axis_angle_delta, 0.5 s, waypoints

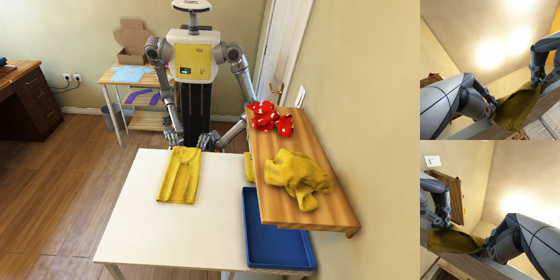R 462 -70 782, 94 31 -17, 16 6 99, 0, tips 17 41 135, 26 52 135, 6 54 137, -11 51 132. L 462 70 782, 94 -30 -17, -16 6 -99, 0, tips 19 -52 132, 26 -57 136, 5 -41 130, -11 -51 132. Base. Camera 1436 145 1697, -76 -1 -65, -5 100 4

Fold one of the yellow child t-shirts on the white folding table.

right position: 0.1 0.0 0.1; rotation: -0.21 0.83 -0.52 0.5; thumb: 0.5 4.1 -2.2; index: -0.8 -2.3 -1.1; middle: -0.1 -1.5 -0.8; ring: 0.0 0.0 0.0
left position: -0.3 0.2 0.2; rotation: -0.03 0.09 -1.00 0.8; thumb: -0.1 0.0 -0.4; index: -0.2 0.1 -0.3; middle: 0.1 -2.0 0.5; ring: 0.0 -1.5 0.2
base: 0.0 0.1 0.0
